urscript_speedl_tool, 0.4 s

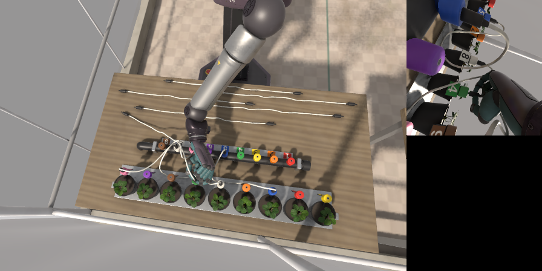R -88 783 97, -52 31 -79, 80 -14 -58, 0, tips 14 38 105, 18 58 108, 6 46 63, -10 43 56, -22 42 51. Base. Camera 909, -7 95 32, 100 7 0

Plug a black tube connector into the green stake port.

speedl(in_tool([0.018, -0.001, 0.007, -0.63, 0.11, -0.11]), a=5)
rq_move(255)
set_thumb([0.000, 0.000, 0.000])
set_index([0.000, 0.000, 0.000])
set_middle([0.000, 0.000, 0.000])
set_ring([0.000, 0.000, 0.000])
set_little([0.000, 0.000, 0.000])
set_base([0.000, 0.000, 0.000])
